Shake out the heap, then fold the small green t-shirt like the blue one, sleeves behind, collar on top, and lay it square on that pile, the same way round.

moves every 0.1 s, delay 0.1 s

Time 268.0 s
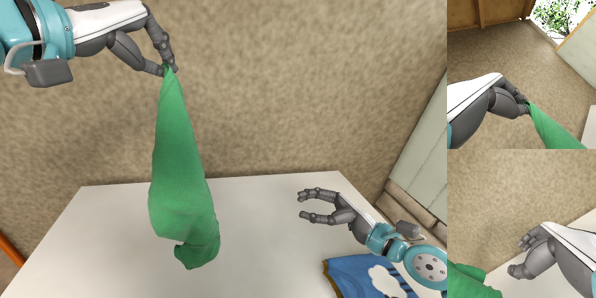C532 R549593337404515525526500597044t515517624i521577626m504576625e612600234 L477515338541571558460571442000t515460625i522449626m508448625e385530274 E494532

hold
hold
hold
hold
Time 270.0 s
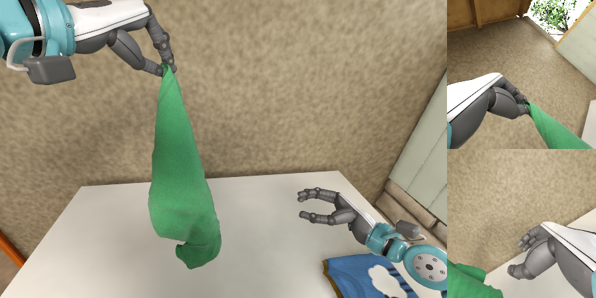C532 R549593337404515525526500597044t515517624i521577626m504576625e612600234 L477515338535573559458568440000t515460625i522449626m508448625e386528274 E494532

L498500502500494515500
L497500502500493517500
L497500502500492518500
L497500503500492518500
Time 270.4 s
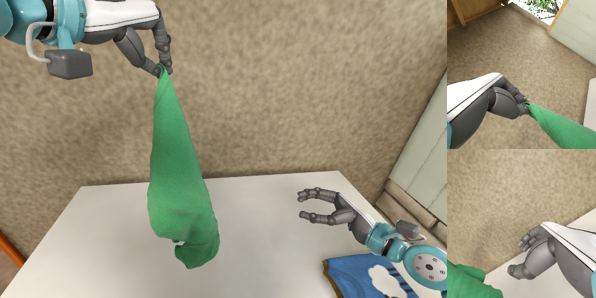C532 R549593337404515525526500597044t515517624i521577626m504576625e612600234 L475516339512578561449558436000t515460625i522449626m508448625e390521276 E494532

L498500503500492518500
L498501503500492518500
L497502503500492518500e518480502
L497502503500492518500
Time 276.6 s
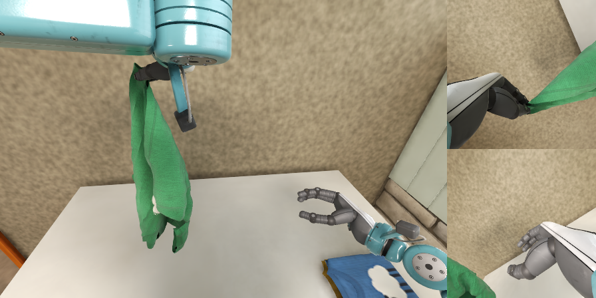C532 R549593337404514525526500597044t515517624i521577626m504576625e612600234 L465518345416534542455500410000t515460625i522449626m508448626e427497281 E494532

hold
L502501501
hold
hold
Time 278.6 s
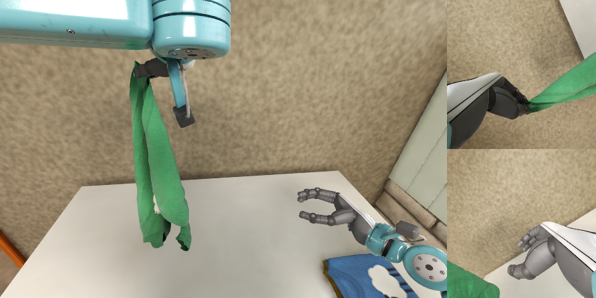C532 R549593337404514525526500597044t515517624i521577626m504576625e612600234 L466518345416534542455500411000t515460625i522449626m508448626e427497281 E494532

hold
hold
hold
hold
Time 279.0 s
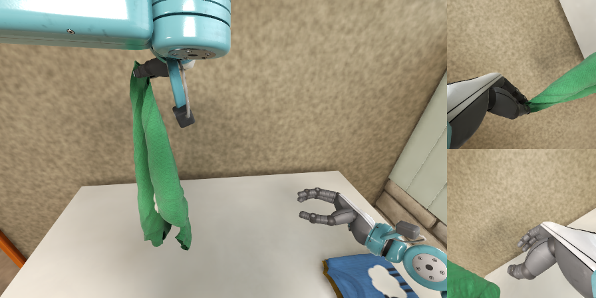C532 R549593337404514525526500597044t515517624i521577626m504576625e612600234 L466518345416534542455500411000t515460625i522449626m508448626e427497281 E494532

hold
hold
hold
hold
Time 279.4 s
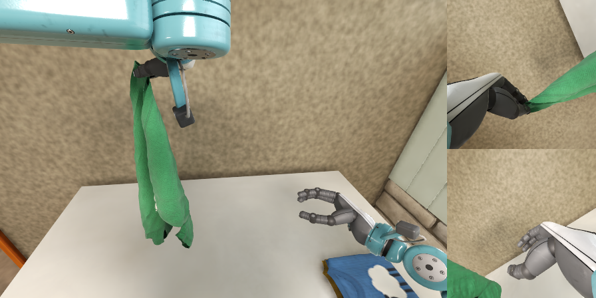C532 R549593337404514525526500597044t515517624i521577626m504576625e612600234 L466518345416534542455500411000t515460625i522449626m508448626e427497281 E494532

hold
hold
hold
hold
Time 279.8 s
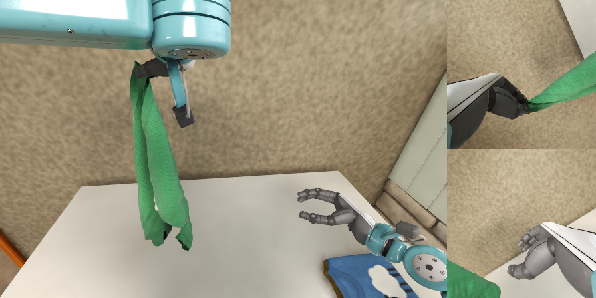C532 R549593337404514525526500597044t515517624i521577626m504576625e612600234 L466518345416534542455500411000t515460625i522449626m508448626e427497281 E494532

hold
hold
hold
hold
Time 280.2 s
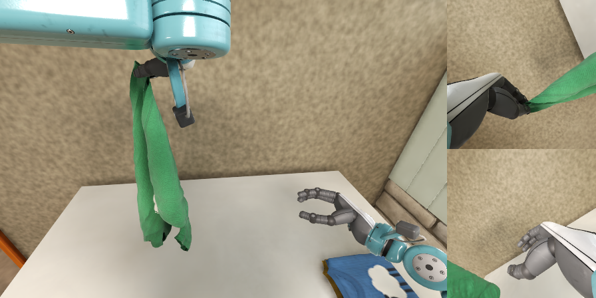C532 R549593337404514525526500597044t515517624i521577626m504576625e612600234 L466518345416534542455500411000t515460625i522449626m508448626e427497281 E494532

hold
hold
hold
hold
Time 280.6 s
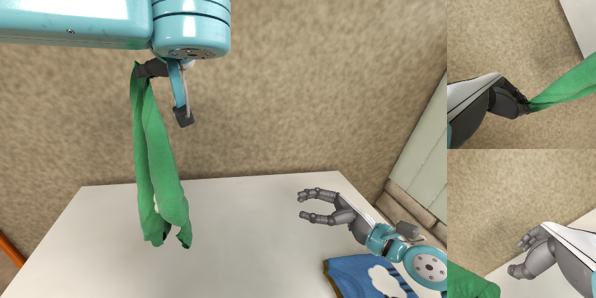C532 R549593337404514525526500597044t515517624i521577626m504576625e612600234 L466518345416534542455500411000t515460625i522449626m508448626e427497281 E494532

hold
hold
L500499499500501498500
L501499499500502496500
L501499498500504494500
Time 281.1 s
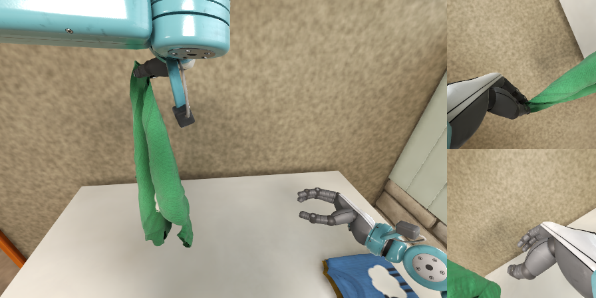C532 R549593337404514525526500597044t515517624i521577626m504576625e612600234 L466518345417535543455501411000t515460625i522449626m508448626e426497281 E494532

L501499498500505491500
L501498497500506488500
L501497497500507487500
L501497497499508486500
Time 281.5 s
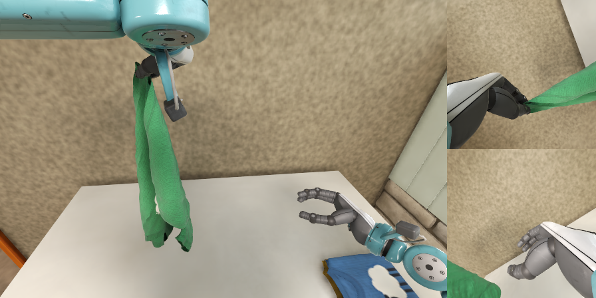C532 R549593337404514525526500597044t515517624i521577626m504576625e612600234 L467518344425546548449507414000t515460625i522449626m508448626e421499280 E494532

L501497497499508485500
L501497496500508486500
L502497496500508486500
L502498497499508486500
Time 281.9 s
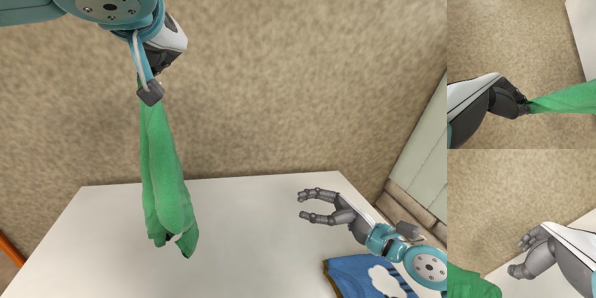C532 R549593337404514525526500597044t515517624i521577626m504576625e612600234 L468517343443560556442518421000t515460625i522449626m508448626e411502279 E494532

L501498497499508486500
L500498497499507485500e480510494
L500498497500507485500
L501499497500508486500
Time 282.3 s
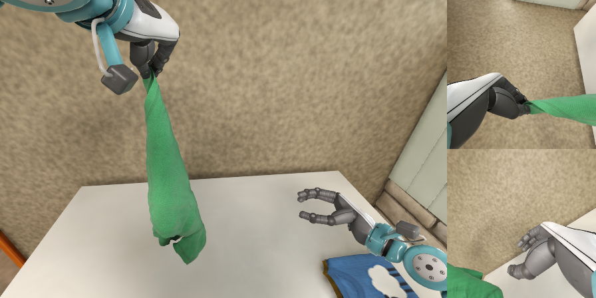C532 R549593337404514525526500597044t515517624i521577626m504576625e612600234 L469517342464571561438530428000t515460625i522449626m508448625e403507277 E494532

L501499497499508486500
L500499497499508486500
L501498497500508486500
L501498497500508485500
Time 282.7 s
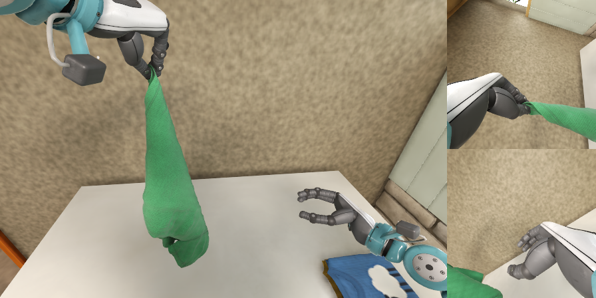C532 R549593337404514525526500597044t515517624i521577626m504576625e612600234 L470516340487577563438543435000t515460625i522449626m508448625e395513276 E494532

L500499497499508485500
L500500497499508486500
L501499497500508486500
L501499497500508486500
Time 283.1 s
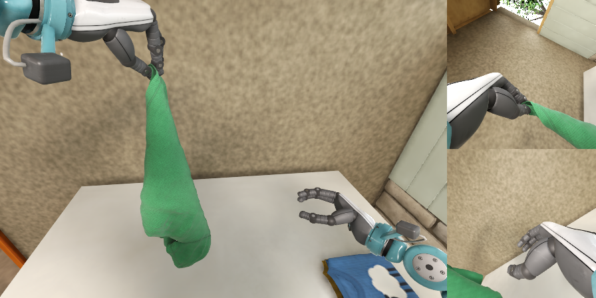C532 R549593337404514525526500597044t515517624i521577626m504576625e612600234 L472516339512577562441556442000t515460625i522449626m508449625e388521273 E494532

L501500497499508486500
L501500498498510490500
L501500498498513495500e494507495
L501499498498515498500
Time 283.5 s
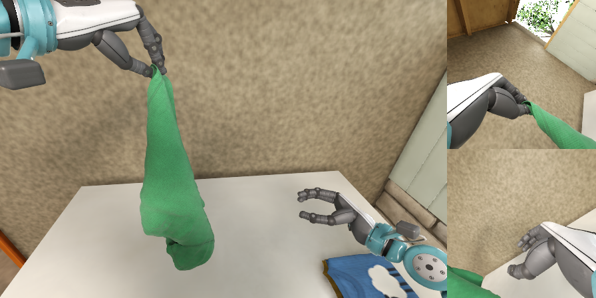C532 R549593337404514525526500597044t515517624i521577626m504576625e612600234 L473515338534574558445566448000t515461625i522449626m508449625e384528271 E494532

L501498498498516499500
L502498499498516499500
L502499499498516499500
L502499498498517499500
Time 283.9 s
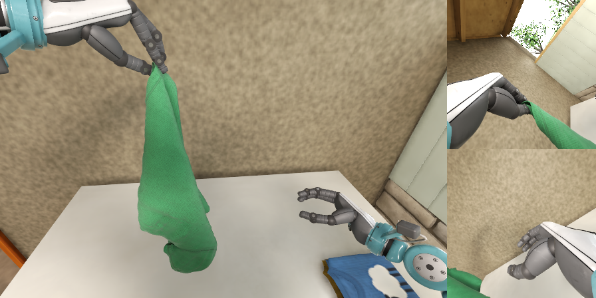C532 R549593337404514525526500597044t515517624i521577626m504576625e612600234 L474515336548575546436566460000t515461625i522449626m508449625e383531272 E494532

L502499498498517499500
L503499498498516499500
L503498498498516500500
L503498498498516500500
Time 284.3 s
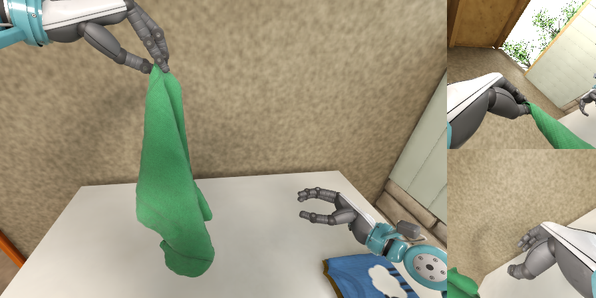C532 R549593337404514525526500597044t515517624i521577626m504576625e612600234 L475514335559575531429566475000t515460625i522449626m508449625e387536277 E494532

L502499498498516499500t505463481e516503515
L502499498498516499500
L502499498498517499500
L503499498498517500500
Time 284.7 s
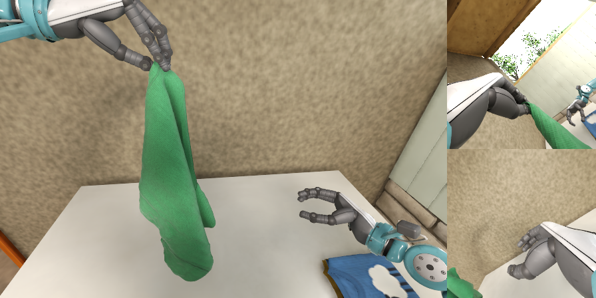C532 R549592337404514525526500597044t515517624i521577626m504576625e612600234 L477513333565575514426566491000t515460625i522450626m508448625e394538283 E494532

L503499498498516500500
L503498498499513500500
L502499499499511500500
L502500499499508500500
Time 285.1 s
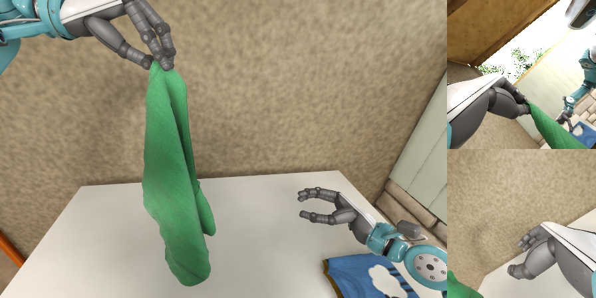C532 R549592337404514525526500597044t515517624i521577626m504576625e612600234 L478512332567575496426567507000t515460625i522450626m508448626e403537289 E494532

L502499499499506500500
hold
hold
hold
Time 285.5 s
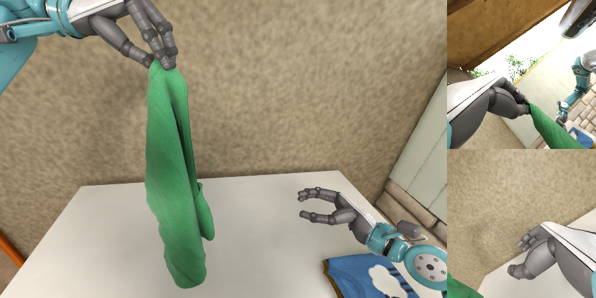C532 R549592337404514525526500597044t515517624i521577626m504576625e612600234 L478512331566574489427567513000t515460625i522450626m508448626e408536292 E494532

hold
hold
L499500499
hold
hold
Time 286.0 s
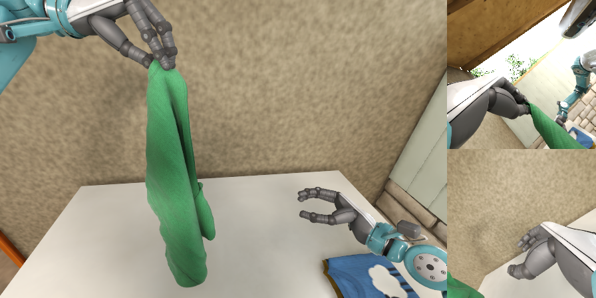C532 R549592337404514525526500597044t515517624i521577626m504576625e612600234 L478512331566575489426567513000t515460625i522450626m508448626e407536292 E494532

hold
hold
hold
hold
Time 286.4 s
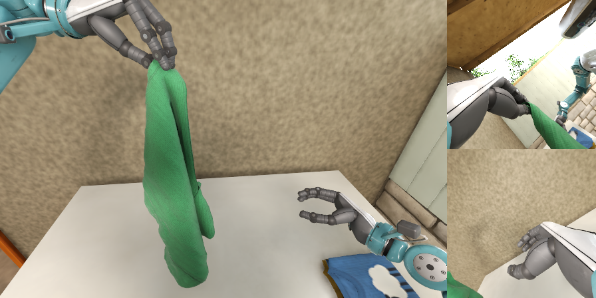C532 R549592337404514525526500597044t515517624i521577626m504576625e612600234 L478512331566575489427567513000t515460625i522450626m508448626e407536292 E494532

hold
hold
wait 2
L502499500500499500500
L503498502500497500500
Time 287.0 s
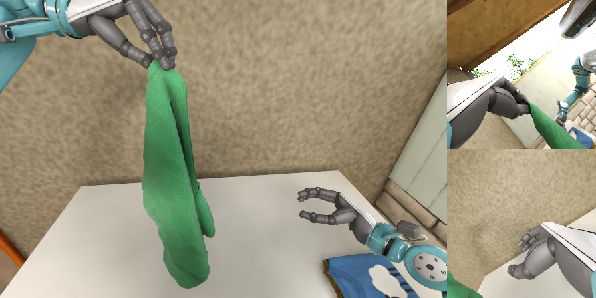C532 R549592337404514525526500597044t515517624i521577626m504576625e612600234 L478512331566575489427567512000t515460625i522450626m508448626e407536291 E494532

L505497503500495500500e496498497
L506497504500494500500e495496497
L508496505500492500500
L510496506500490499500
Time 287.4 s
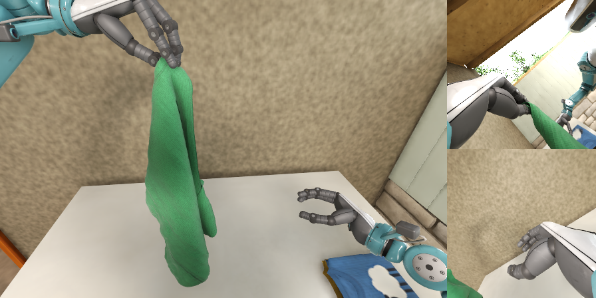C532 R549593337404514525526500597044t515517624i521577626m504576625e612600234 L481511333566575494426567507000t515460625i522450626m508448626e406535291 E494532

L511494506500489499500
L511495507500489500500
L511495507500489500500
L511495506500489500500
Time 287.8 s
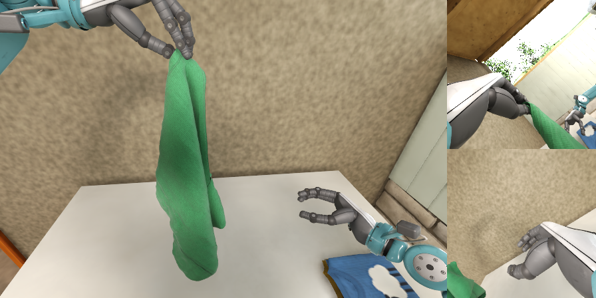C532 R549593337404514525526500597044t515517624i521577626m504576625e612600234 L485509336567574505426567494000t515460625i522450626m508448625e404534290 E494532

L511495506500489500500
L511495507500490500500
L509495506500491500500
L508497505500492500500
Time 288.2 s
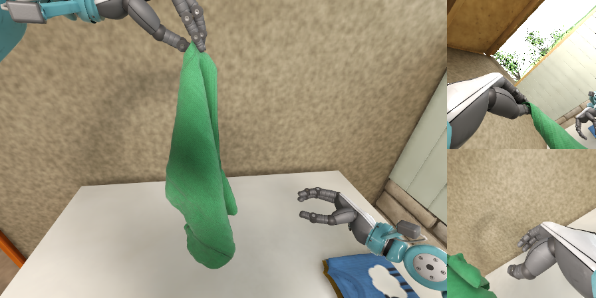C532 R549593337404514525526500597044t515517624i521577626m504576625e612600234 L490507339565574515428567483000t515460625i522450626m508449625e403532289 E494532

L505497503500494499500
L504498502500496499500
hold
hold
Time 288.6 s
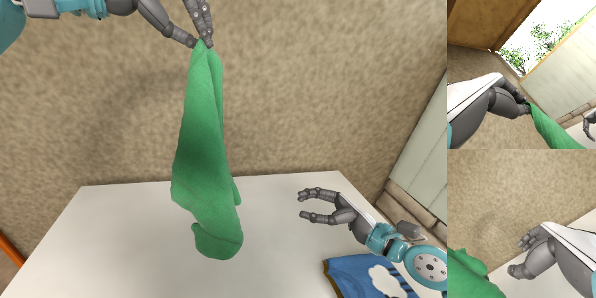C532 R549593337404514525526500597044t515517624i521577626m504576625e612600234 L492506341564574520430567477000t515460625i522449626m508449625e403530288 E494532

hold
hold
hold
hold
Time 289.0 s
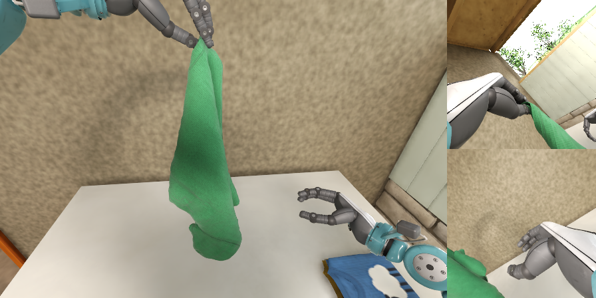C532 R549593337404514525526500597044t515517624i521577626m504576625e612600234 L492506341564574520430567477000t515460625i522449626m508449625e403530288 E494532

hold
hold
hold
hold
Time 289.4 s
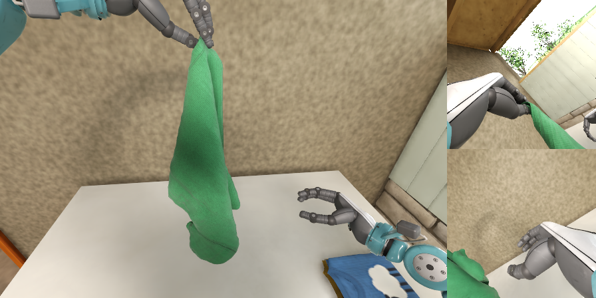C532 R549593337404514525526500597044t515517624i521577626m504576625e612600234 L492506341564574520430567477000t515460625i522449626m508449625e403530288 E494532

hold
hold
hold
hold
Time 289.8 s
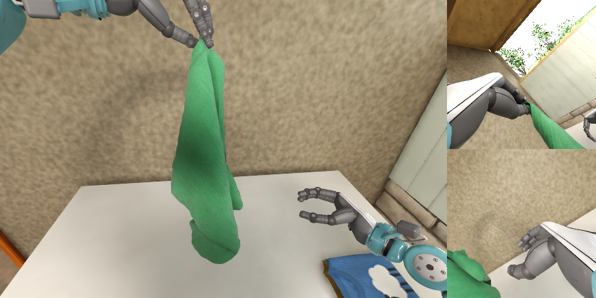C532 R549593337404514525526500597044t515517624i521577626m504576625e612600234 L492506341564574520430567477000t515460625i522449626m508449625e403530288 E494532

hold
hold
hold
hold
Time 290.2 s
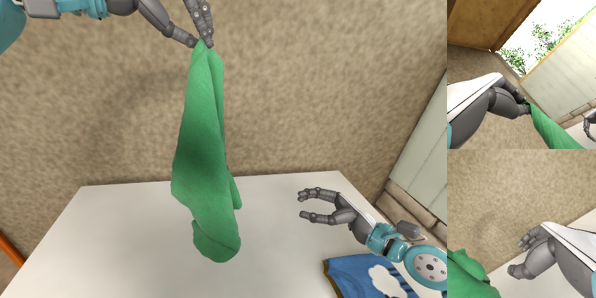C532 R549593337404514525526500597044t515517624i521577626m504576625e612600234 L492506341564574520430567477000t515460625i522449626m508449625e403530288 E494532

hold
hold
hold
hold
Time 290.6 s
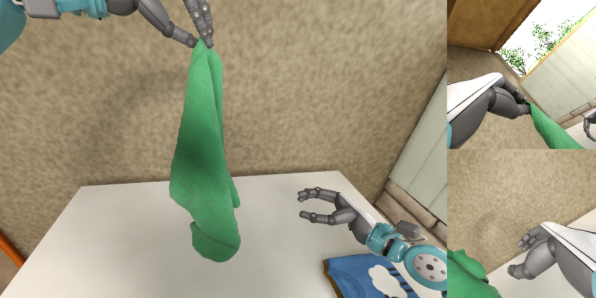C532 R549593337404514525526500597044t515517624i521577626m504576625e612600234 L492506341564574520430567477000t515460625i522449626m508449625e403530288 E494532

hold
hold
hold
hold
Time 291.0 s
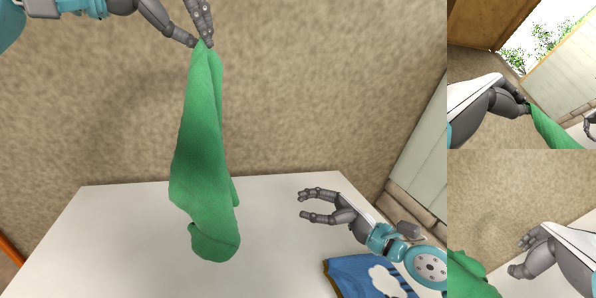C532 R549593337404514525526500597044t515517624i521577626m504576625e612600234 L492506341564574520430567477000t515460625i522449626m508449625e403530288 E494532

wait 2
R495501499500500501500
R489502499501499503500
R482503498501499505500
R476504498501499506500
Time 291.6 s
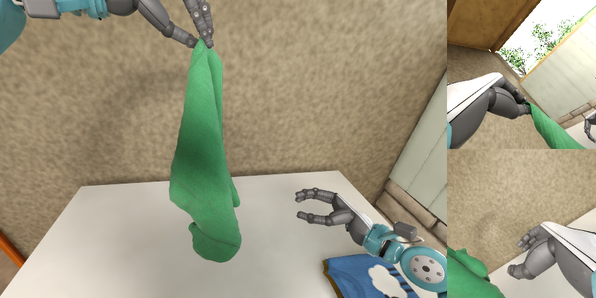C532 R547593337404512525525500597044t515517624i521577626m504576625e610601234 L492506341564574520430567477000t515460625i522449626m508449625e403530288 E494532

R469504499502499507500
R465505500503499508500
R463504501503499509500
R463502502502498509500
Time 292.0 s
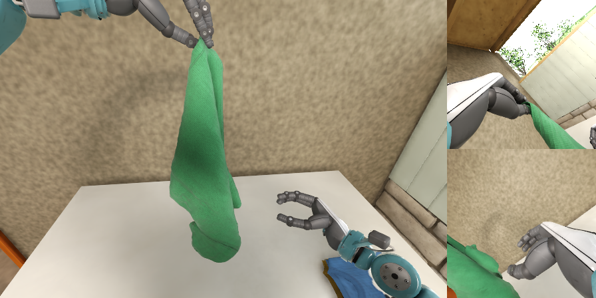C532 R534594336403501524524500597044t515517624i521577626m504576625e602608236 L492506341564574520430567477000t515460625i522449626m508449625e403530288 E494532

R463501504501499506500
R465499505501500503500
R469498506500500501500
R474498506
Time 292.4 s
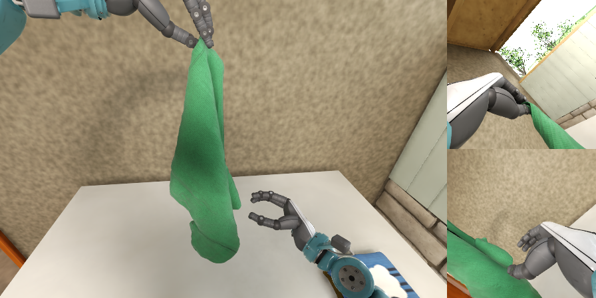C532 R518594338403491522522499597044t515517624i521577626m504576625e588615239 L492506341564574520430567477000t515460625i522449626m508449625e403529288 E494532

R481498505
R487499503
R493499502
hold
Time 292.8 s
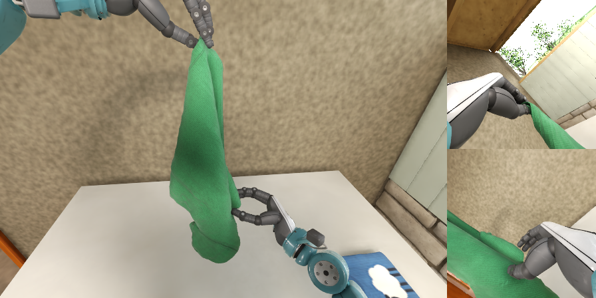C532 R509594340403491522522500598044t515517624i521577626m504576625e577619242 L492506341564574520430567477000t515460625i522449626m508449625e403530288 E494532

hold
hold
hold
hold
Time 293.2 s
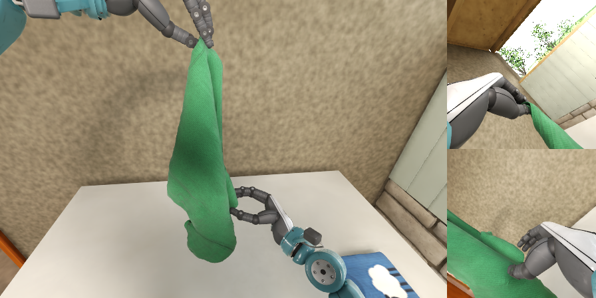C532 R509593340403491522522500598044t515517624i521577626m504576625e576619242 L492506341564574520430567477000t515460625i522449626m508449625e403530288 E494532

hold
hold
hold
hold
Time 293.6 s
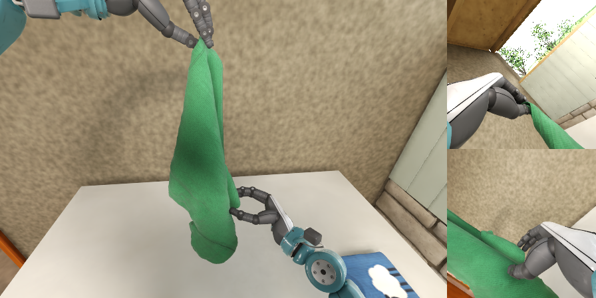C532 R509593340403491522522500598044t515517624i521577626m504576625e576619242 L492506341564574520430567477000t515460625i522449626m508449625e403530288 E494532

hold
hold
hold
hold
hold
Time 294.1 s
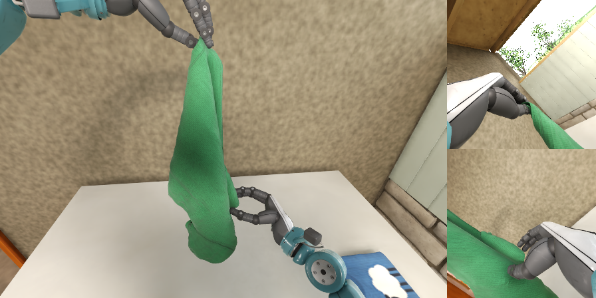C532 R509593340403491522522500598044t515517624i521577626m504576625e576619242 L492506341564574520430567477000t515460625i522449626m508449625e403530288 E494532

hold
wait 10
Rt500503500i500496500m500497500
Rt500505500i500494500m500495500
Ri500494500
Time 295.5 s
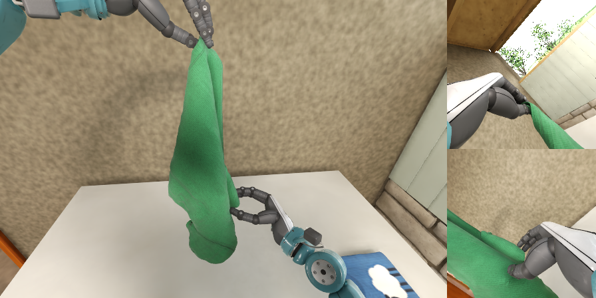C532 R509593340403491522522500598042t515518624i521575626m504575625e576619242 L492506341564574520430567477000t515460625i522449626m508449625e403530288 E494532

Rt500504500i500494500m500495500
Rt500504500i500494500m500495500
Rt500504500i500494500m500495500
Rt500504500i500494500m500495500
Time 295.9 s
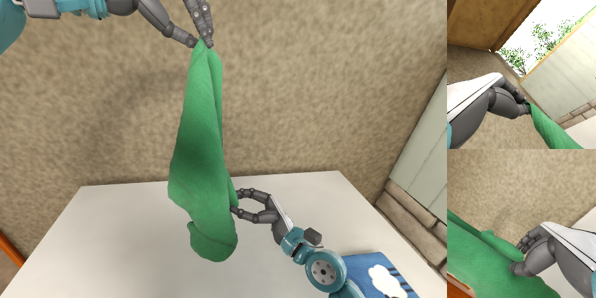C532 R509593340403491522522500598029t516523624i521567626m504568625e576619242 L492506341564574520430567477000t515460625i522449626m508449625e403530288 E494532

Rt500505500i500494500m500495500
Rt500505500i500494500m500495500
Rt500505500i500493500m500495500
Rt499505500i500493500m500495500
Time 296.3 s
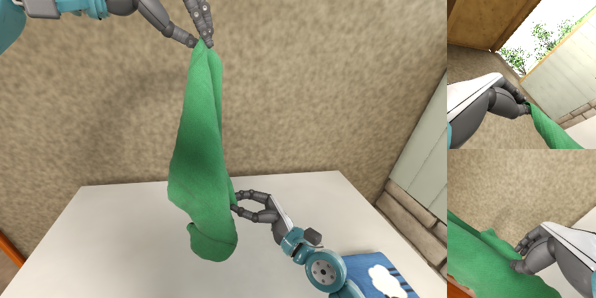C532 R509593340403491522522500598018t516529625i521560626m504562625e576619242 L492506341564574520430567477000t515460625i522449626m508449625e403530288 E494532

Rt499505500i500493499m500495500
Rt500505500i500493499m500495500
Rt500505500i500494499m500495500
Rt500506500i500495499m500495500
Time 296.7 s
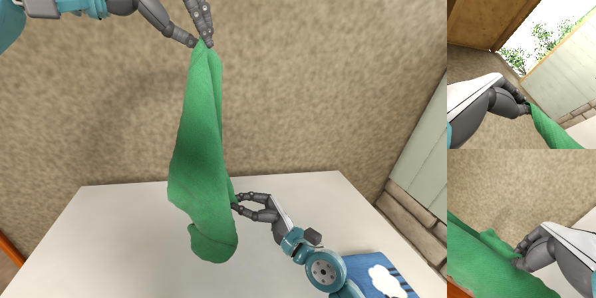C532 R509593340403491522522500598006t515534625i522552626m504556625e576619242 L492506341564574520430567477000t515460625i522449626m508449625e403530288 E494532

Rt500506500i500495499m500495500
Rt500508499m500494500
Rt500504499m500494500
Rt500507498i499497499m500498499
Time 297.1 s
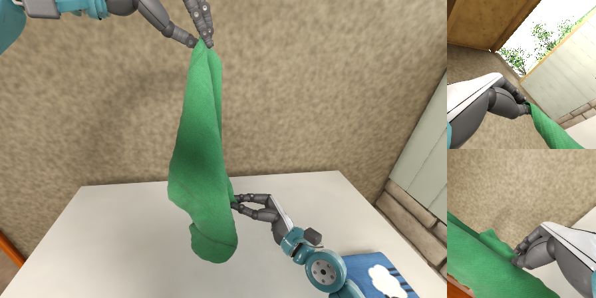C532 R509593340403491522522500598002t515535626i522551626m504552627e576619242 L492506341564574520430567477000t515460625i522449626m508449625e403530288 E494532

Rt502522493i498488495m500494496
Rt504535486i497480491m501490494
Rt505541480i496475487m501487492
Rt505541480
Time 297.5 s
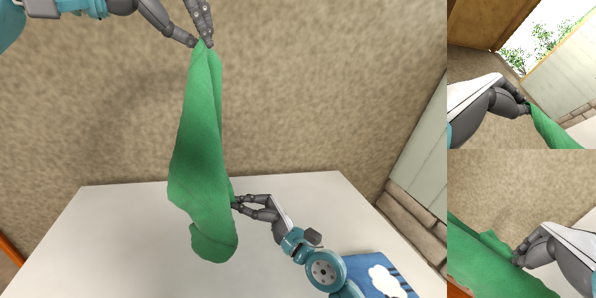C532 R509593340403491522522500597000t514536626i521548625m505551626e576619242 L492506341564574520430567477000t515460625i522449626m508449625e403530288 E494532

hold
hold
hold
hold
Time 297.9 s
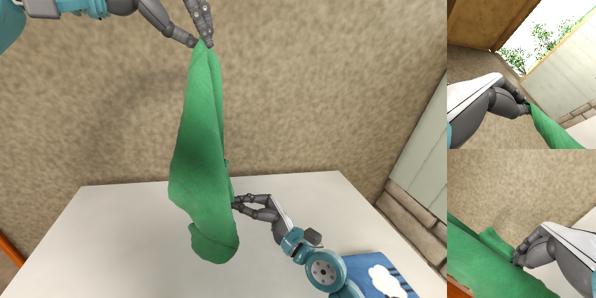C532 R509593340403491522522500598000t513537625i521547625m505551626e576619242 L492506341564574520430567477000t515460625i522449626m508449625e403530288 E494532

hold
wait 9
R502499500501499498500 L497500500500500501500
R504498501502499496500 L493501500
R507496501502499494500 L490502500500500501500
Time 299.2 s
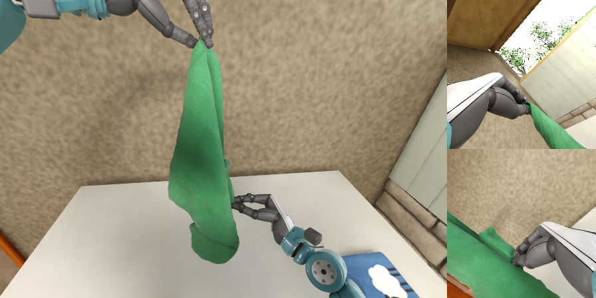C532 R509593340403492522522499598000t513537625i521547625m505551626e577619242 L492506341564574520429567477000t515460625i522449626m508449625e403529288 E494532

R508495501503499491500 L487503499500500502500e492500495
R510493502504499489500e510495507 L483504498499501502500e490500494
R511491503505499487500 L480506498499501502500
R511491503505498487500 L479508499499501502500
